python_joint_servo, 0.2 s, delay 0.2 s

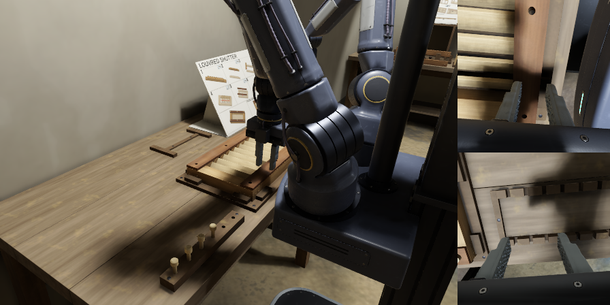R joints -21 11 -53 119 -12 44 -23, 325 -378 963, 0 0 -100, 0 -100 0, 60. L joints -24 34 20 134 -46 38 -5, 251 35 908, 0 1 -100, -100 0 0, 30. Torso joints 540. Base. Camera -97 773 1338, 48 -76 -44, -84 -55 2
right.servo_j([-0.362, 0.197, -0.919, 2.076, -0.206, 0.773, -0.400])
right.gripper.move(0.060)
left.servo_j([-0.427, 0.601, 0.353, 2.336, -0.806, 0.659, -0.080])
left.gripper.move(0.030)
torso.move(0.540)
base.move(0.000, 0.000, 0.000)

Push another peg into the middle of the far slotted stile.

right.servo_j([-0.364, 0.196, -0.920, 2.077, -0.207, 0.771, -0.399])
left.servo_j([-0.128, 0.363, 0.285, 2.524, -0.849, 0.587, -0.383])
